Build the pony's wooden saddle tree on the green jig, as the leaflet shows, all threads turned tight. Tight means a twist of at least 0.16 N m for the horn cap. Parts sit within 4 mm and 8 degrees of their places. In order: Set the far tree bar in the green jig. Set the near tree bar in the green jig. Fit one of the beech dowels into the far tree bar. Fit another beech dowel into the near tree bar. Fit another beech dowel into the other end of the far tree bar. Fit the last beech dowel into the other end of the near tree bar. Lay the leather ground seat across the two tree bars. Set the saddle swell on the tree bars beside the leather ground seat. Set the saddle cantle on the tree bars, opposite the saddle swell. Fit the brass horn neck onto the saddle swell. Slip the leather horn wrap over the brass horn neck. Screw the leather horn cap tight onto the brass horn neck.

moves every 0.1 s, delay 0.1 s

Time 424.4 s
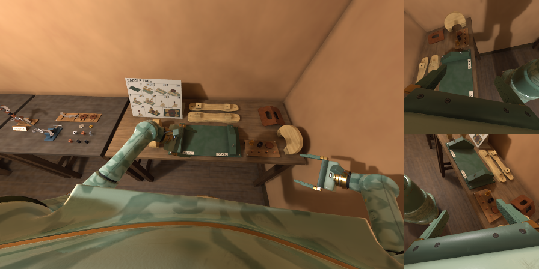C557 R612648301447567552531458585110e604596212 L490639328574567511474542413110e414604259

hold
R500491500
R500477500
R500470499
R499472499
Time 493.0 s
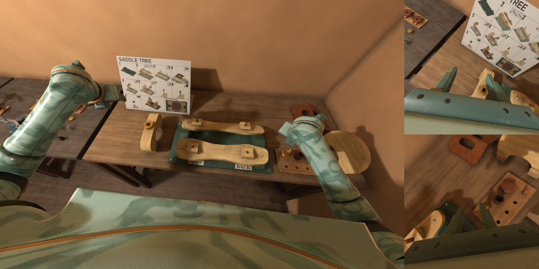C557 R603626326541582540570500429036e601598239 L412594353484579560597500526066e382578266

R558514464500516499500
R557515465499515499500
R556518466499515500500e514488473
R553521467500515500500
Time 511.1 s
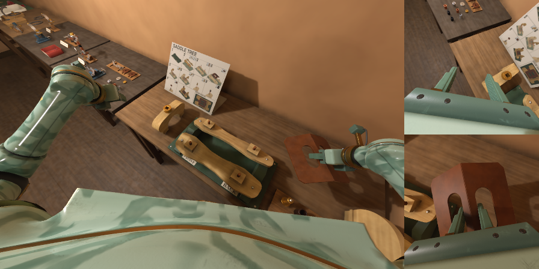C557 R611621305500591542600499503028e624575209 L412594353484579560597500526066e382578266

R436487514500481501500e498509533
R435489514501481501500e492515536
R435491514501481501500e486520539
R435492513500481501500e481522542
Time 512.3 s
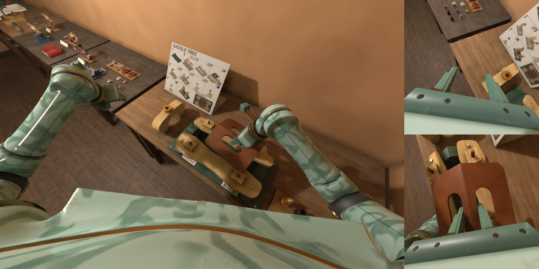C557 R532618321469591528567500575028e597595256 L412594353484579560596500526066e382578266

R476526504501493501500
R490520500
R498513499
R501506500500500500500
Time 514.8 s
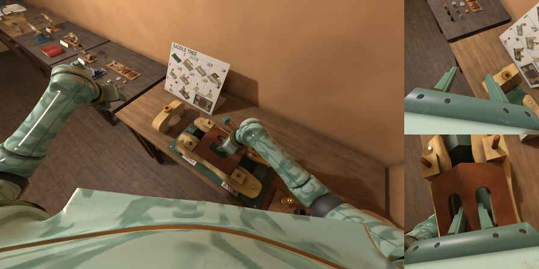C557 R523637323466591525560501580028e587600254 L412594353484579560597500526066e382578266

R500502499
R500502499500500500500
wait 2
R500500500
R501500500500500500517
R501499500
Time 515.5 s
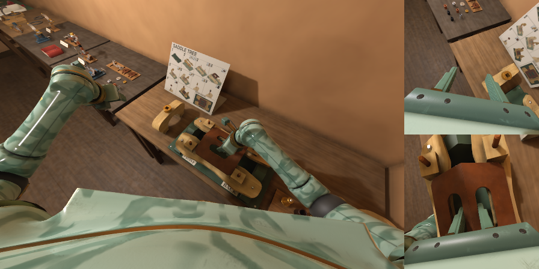C557 R523638323467591525560500580028e587600254 L412594353484579560597500526066e382578266

hold
hold
hold
hold
R500490499500501500500 L510495506500504500500
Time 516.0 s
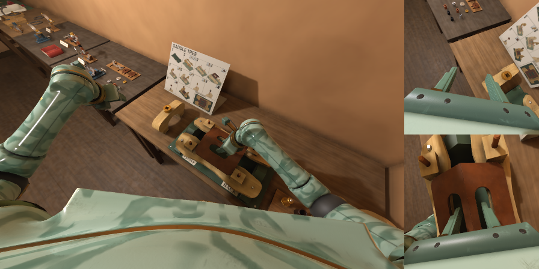C557 R524637323467591525560500580045e587600254 L412594353484579560597500526066e382578266

R503480500500502500500 L520493513499508500500
R514471502501506501500 L532499521499512500500
R526467503501512502500e516494498 L541509526499515500500
R539465504502518502500e522493492 L545516528499517500500
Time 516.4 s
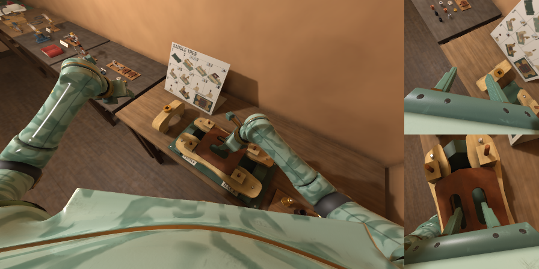C557 R527628323468590528565500576045e590599255 L422593360492580560599500513066e386578272

R549466505502523502500e527490489 L544521528498517500500
R556469505503525502500e530488486 L542524527499517500500
R559471506503527502500e529488484 L541526526499516500509
R560473506504528502500e527487484 L540529524499516500500
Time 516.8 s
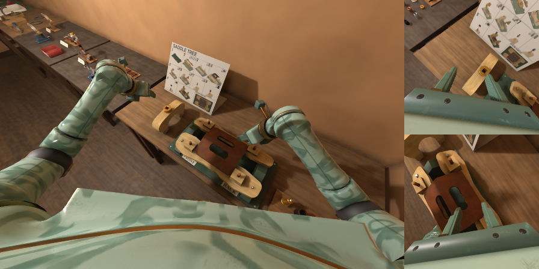C557 R548615325476588541586499551045e600595251 L440602371506581558599501489068e398583282

R561474506504528501500e526486485 L537531522499515500500
R563476505504528500500e524486486 L527531516500511500500
R563477505504528500500e521486487 L517526510500506500500
R564478505505529500500e518487488 L507519505500503500500
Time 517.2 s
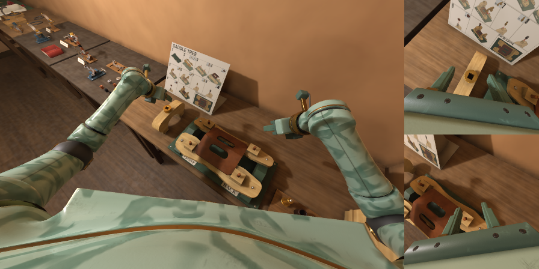C557 R574604327494585552599499513045e611589244 L454615379516582555596501471075e409585288

R564480504505529499500e515487490 L502512501
R565481503504529499500e513488493 L500507499
R564483503504528498500e510490496 L500503499
R554489502503524498500
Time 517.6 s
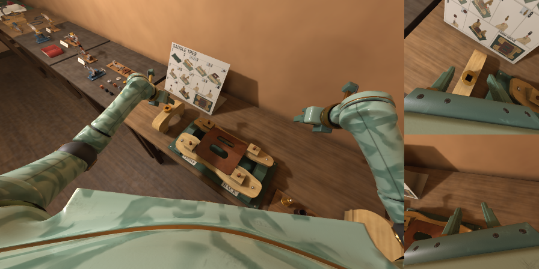C557 R600595329517581556596499472045e618584240 L455619380517582554595501469075e411586288

R540494502503519498500
R522497501502511499500 L499500500
R508499500
hold
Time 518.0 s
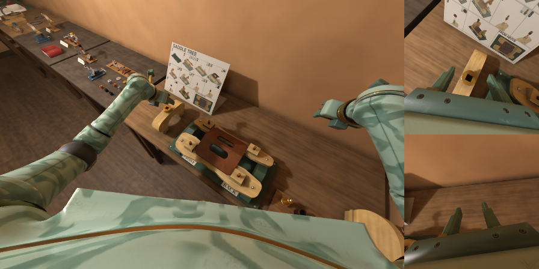C557 R615593330530579553587499451045e620581239 L455620380517582554595501470075e411586288

hold
L500509500501500500500
L500519500
L500523499
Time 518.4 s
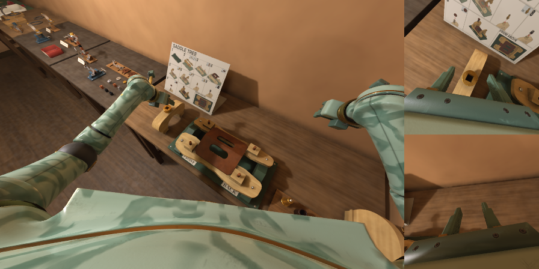C557 R615593330531579553587499451045e620581239 L455622380517582555595501470075e411587287

L500521500
L500517500
L500513499
L500508499
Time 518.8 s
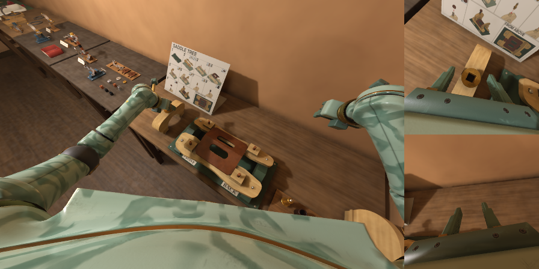C557 R615593330531579553587499451045e620581239 L455631380517582555595501469075e412588286

L500504499
hold
hold
L500499500500500500460
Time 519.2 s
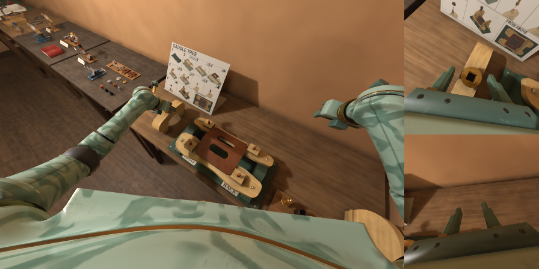C557 R615593330531579553587499451045e620581239 L455632380517582555595501470075e412589285

L500499500500500500460
L500499500500500500460
L500500500500500500460
L500500500500500500490
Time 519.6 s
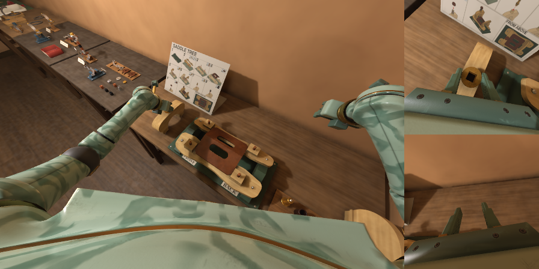C557 R615593330531579553587499451045e620581239 L455632380517582555595501469043e412589286

L500500500500500500490
L500500500500500500490
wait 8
L500491500
L502480498
L510468492e499499501
L519462483501501500500e501501499
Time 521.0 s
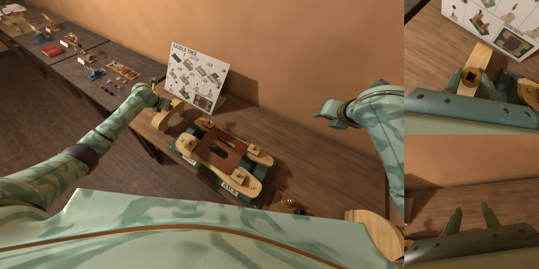C557 R615593330531579553587499451045e620581239 L456627380517582555595501470043e412588286

L530459475501502499500
L537458470500502499500
L541460466500502499500
L542462465500502500500e520505505
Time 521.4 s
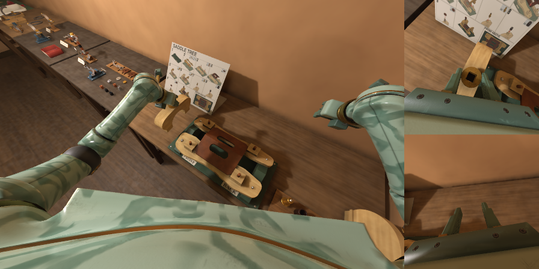C557 R615593330531579553587499451045e620581239 L468611369518582555595501468043e413589286

L544466463500502500500
L546468462500502499500
L548473461501502499500e534506505
L547481461501502499500e538508501
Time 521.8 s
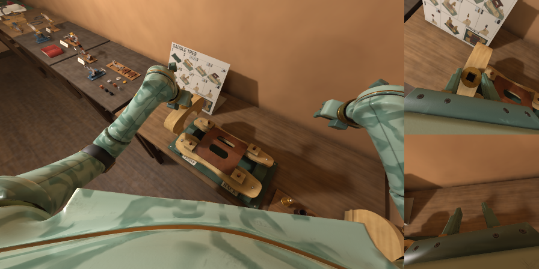C557 R615593330531579553587499451045e620581239 L486598354519582554594501466043e423590289

L537497469500502499500
L525511479
L512515489
L504510496500501500500
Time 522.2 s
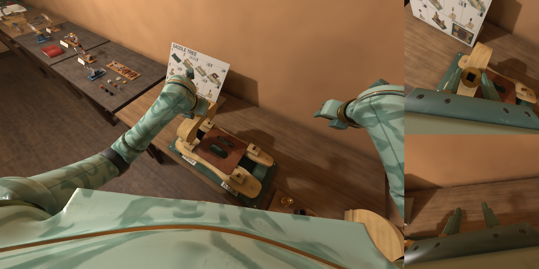C557 R615593330531579553587499451045e620581239 L499598343521582554593500464043e433594287

L500505498
L500502499
L500500499
hold
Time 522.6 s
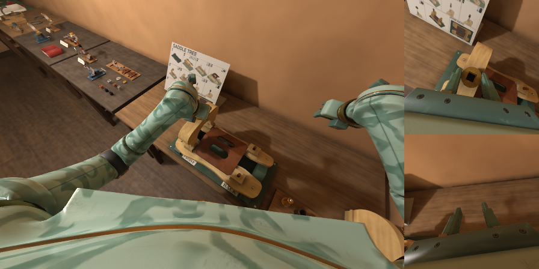C557 R615593330531579553587499451045e620581239 L500600342521582554593500463043e433594286

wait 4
L499498499
hold
hold
hold
L500500499
L501502498
L501504498499501500500
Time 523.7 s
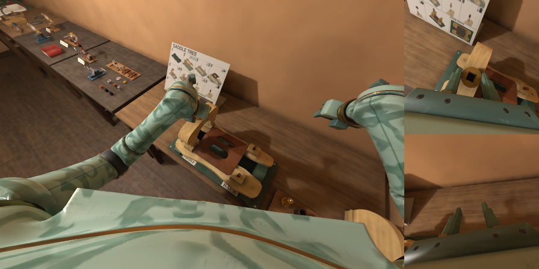C557 R615593330531579553587499451045e620581239 L499601342521582554593500463043e433595286

L501505498
L500505499
L499505499
L500505499
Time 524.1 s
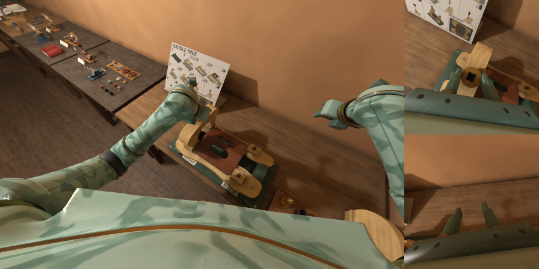C557 R615593330531579553587499451045e620581239 L500603342521582553593500462043e432595286

L500504499
L500504499
L500505499
L500505499
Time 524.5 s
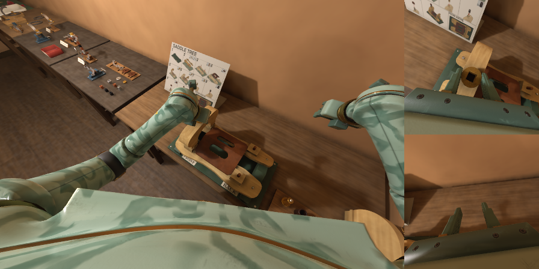C557 R615593330531579553587499451045e620581239 L500606342521582553593500463043e431595285

L500505499
L500503499
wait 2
L500500499
L500500499500500500519
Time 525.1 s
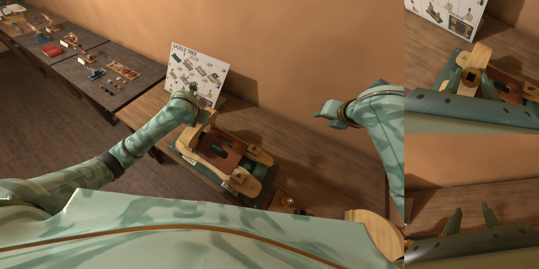C557 R615593330531579553587499451045e620581239 L500607342521582553593500462043e430595284

hold
hold
L500499500
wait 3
L500494500
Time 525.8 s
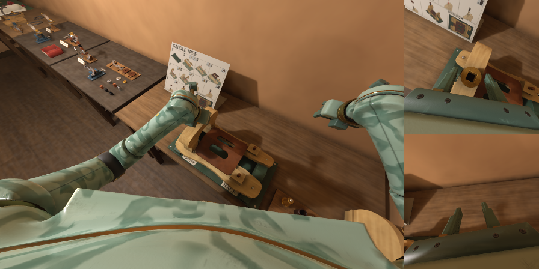C557 R615593330531579553587499451045e620581239 L500607342521582553593500462062e430595285

L500486500
L500478500e510498504
L500474500
L500476499
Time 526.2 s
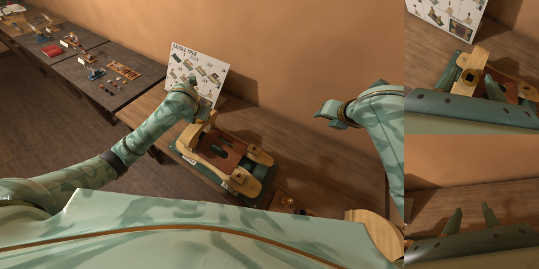C557 R615593330531579553587499451045e620581239 L500601342521582553593500462062e432595286

L500482499
L499491500
hold
hold
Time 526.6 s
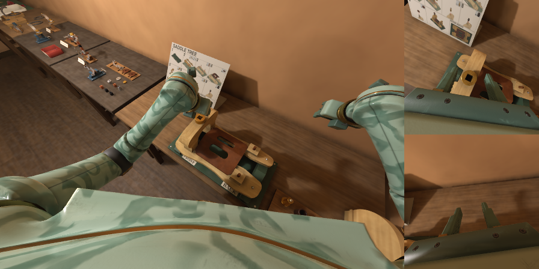C557 R615593330531579553587499451045e620581239 L500595342521582553593500462062e436593288

hold
B501501498
B505503493
B511505487
B517508480
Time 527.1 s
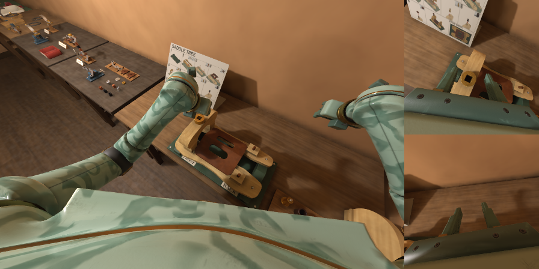C556 R615593330531579554587499451045e620581240 L500595342521582553593500462062e435593288

B521511473
L500500501 B525513468
B528514465
B529514463
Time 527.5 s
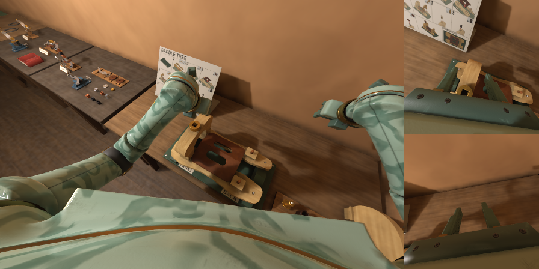C556 R615593330531579554587499451045e621581239 L500595342521582553593500462062e436593286

B529514463
B528514465
B527514467
B523512471
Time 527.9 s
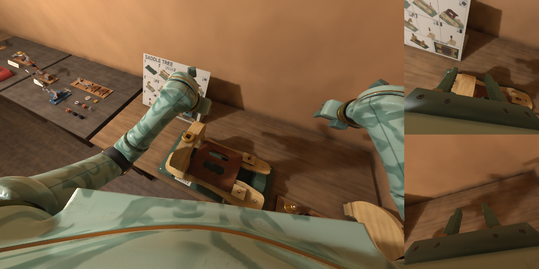C557 R615593330531579553587499451045e620581239 L500595342521582553593500462062e436593286

B518509477
B513506483
B508504490
hold
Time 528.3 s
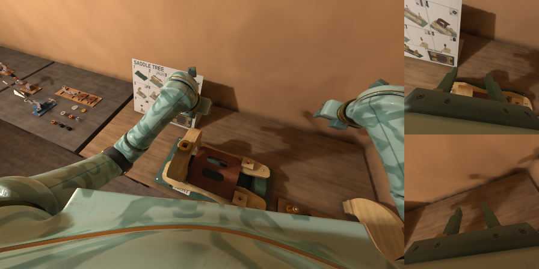C557 R615593330531579553587499451045e620581239 L500595342521582553593500462062e436593287

hold
hold
hold
hold
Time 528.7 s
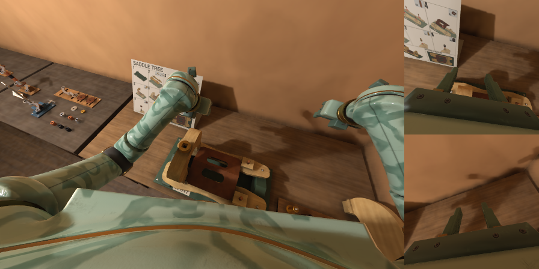C556 R615593330531579553587499451045e620581239 L500595342521582553593500462062e436593288

hold
hold
hold
hold
R505501485496502494500
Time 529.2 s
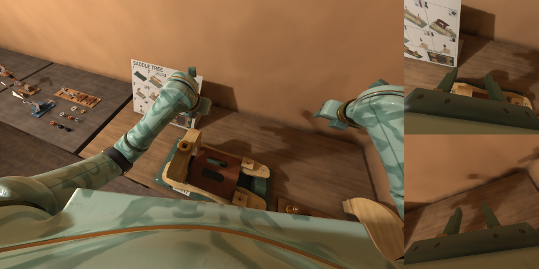C557 R615593330531579553587499451045e620581239 L500595342521582553593500462062e436593288

R510505468491504487500
R515515452486506481500e508494480
R518525443482507478500e505498475
R520530439481508477500e501501472
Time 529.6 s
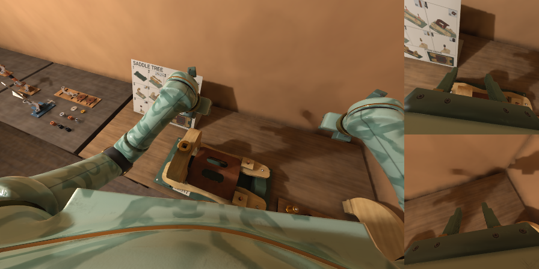C557 R619597315549578540582475448045e623579234 L500595342521582553593500462062e436593288

R520532439480508477500e498505471
R520533439480508478500e493509471
R520534439479507479540e489512470
R520534440479507480540e484515469
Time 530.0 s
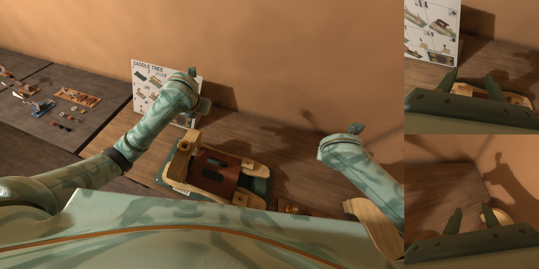C557 R627610291574565514563438452045e622580222 L500595342521582553593500462062e436593288

R520533441479508480540e476520466
R519533441479508481532e471521466
R520533441478507481500e471518468
R521533442478507482500e475513472
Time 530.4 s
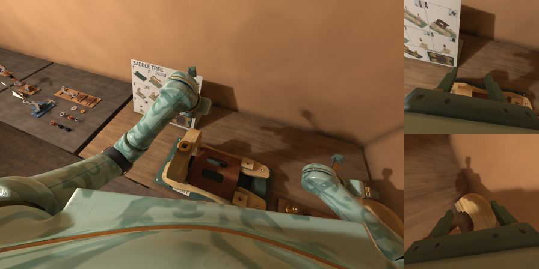C557 R635624267590543489538413470085e614587209 L500595342521582553593500462062e436593288

R522531445480507484500e478510478
R522524456484505488500e486505485
R520517468489503492500
R516509482494502496500
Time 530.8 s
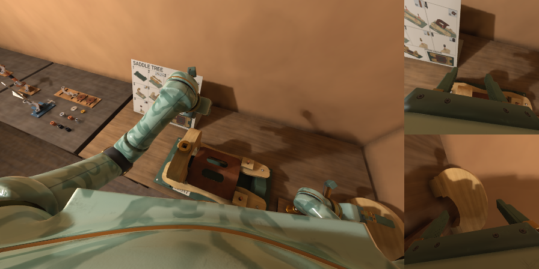C557 R644635247594519473517402492110e606590200 L500595342521582553593500462062e436593288

R511503492
R506501497
hold
R501500499
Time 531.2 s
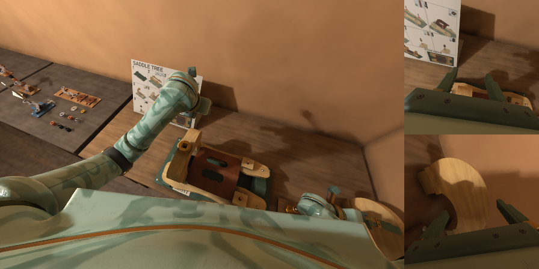C557 R648637243594516471515401495110e608589199 L500595342521582553593500462062e436593288

hold
hold
hold
R511501496499500500500
R522502492
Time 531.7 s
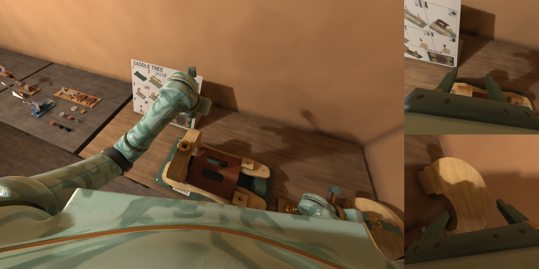C557 R649637243594516471515401495110e608589199 L500595342521582553593500462062e436593288

R527502491
R525502493
R519501495
R514501496
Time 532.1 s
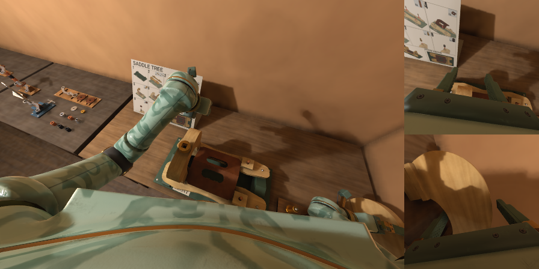C557 R658638240594516471515401496110e614583201 L500595342521582553593500462062e436593288

R509501497
R505500498
R502500499
hold
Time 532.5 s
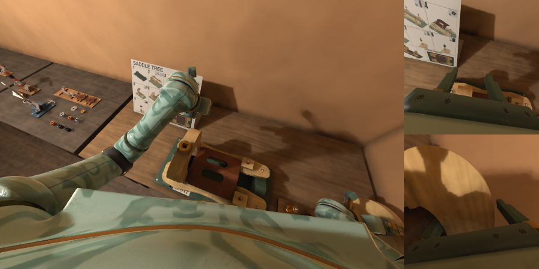C557 R663639239594516471515401496110e617581201 L500595342521582553593500462062e436593288

hold
R499499500500500500460
R499500500500500500460
R500500500500500500460
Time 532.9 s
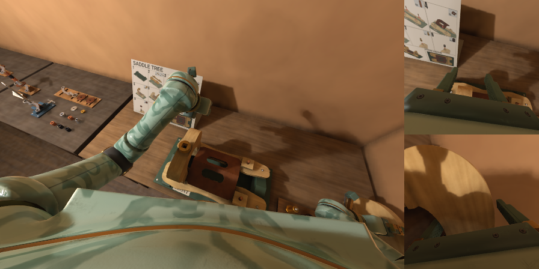C557 R663638239594516471515401496096e617581201 L500595342521582553593500462062e436593288

R499500500500500501490
R499500500500500500490
R500500500500500500490
hold
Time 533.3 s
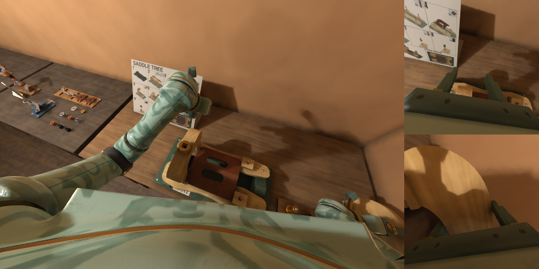C557 R663638239594516471515401495084e617581201 L500595342521582553593500462062e436593288

hold
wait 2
R500491500
R499481502
R498471513499499499500
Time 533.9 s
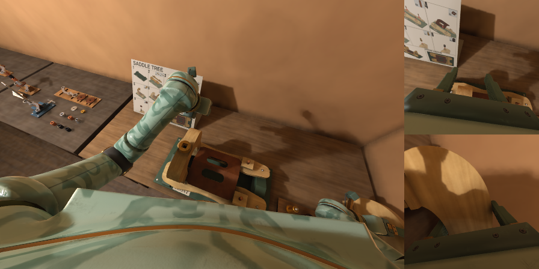C557 R663638239594517471516401495084e617580201 L500595342521582553593500462062e436593288

R495467525499498497500
R493468541499497496500
R490474553499496495500
R489481560498496495500
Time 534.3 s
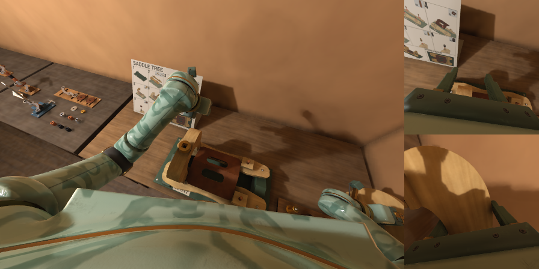C557 R661625249595514473513401497084e617581202 L500595342521582553593500462062e436593288

R488486562498495495500
R488491562498495495500
R488495562499495495500
R488499563499495495500
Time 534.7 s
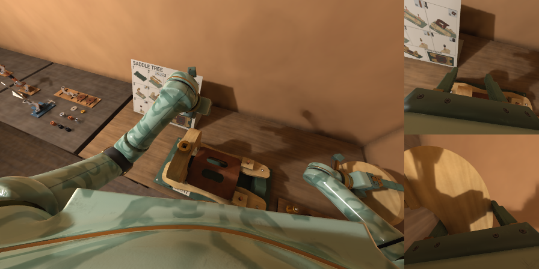C557 R656619274597506478506400501084e614589219 L500595342521582553593500462062e436593288

R488503563499495496500
R488510562499495496500e484500560
R488516558499495496500
R491521542499496497500
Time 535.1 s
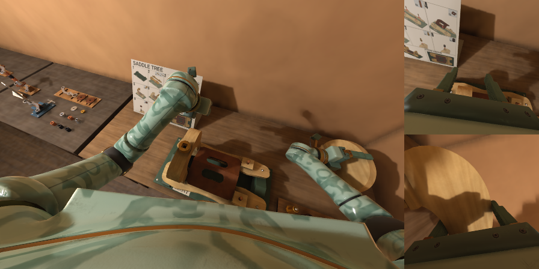C557 R652621299599499484499400503084e608592243 L500595342521582553593500462062e436593288

R494524526499497498500
R498520511
R500512503
R500506500501499501500
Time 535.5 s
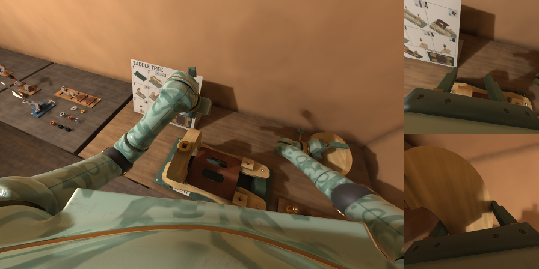C557 R649630312599494487495400504084e598592259 L500595342521582553593500462062e436593288

R500503499
R500502499
hold
hold
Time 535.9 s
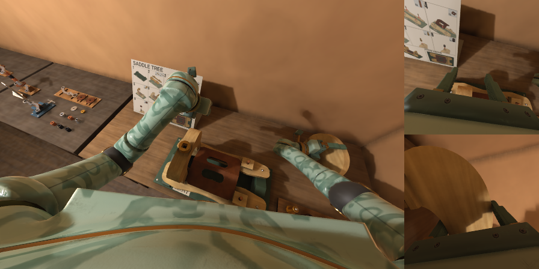C557 R650632312599495488496400503084e597592260 L500595342521582553593500462062e436593288

hold
hold
hold
R499498499
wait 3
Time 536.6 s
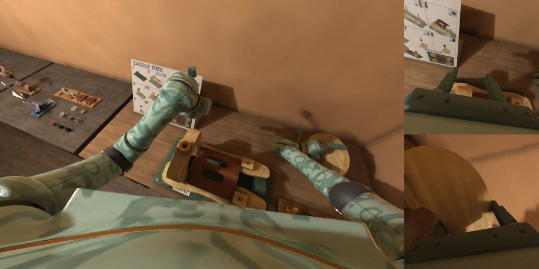C557 R649631312599495488496400503084e598592260 L500595342521582553593500462062e436593288

R499500500
R498501501500499500500
R498503501
R499505500
R500505500
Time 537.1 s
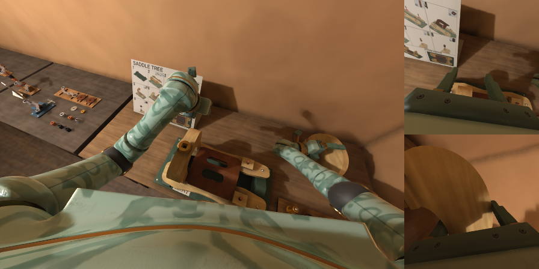C557 R649632312599495489496400503084e597592260 L500595342521582553593500462062e436593288

R500505500
R500504500
R499505500
R499505500
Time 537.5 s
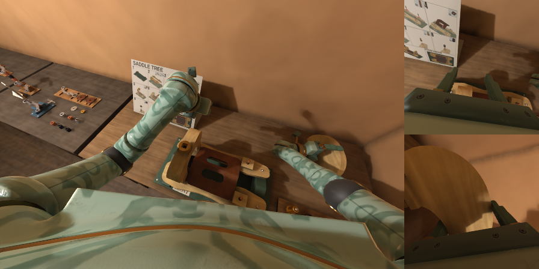C557 R649635312599495489495400503084e595593262 L500595342521582553593500462062e436593288

R499505500
R500505499
R500506499
R499507500
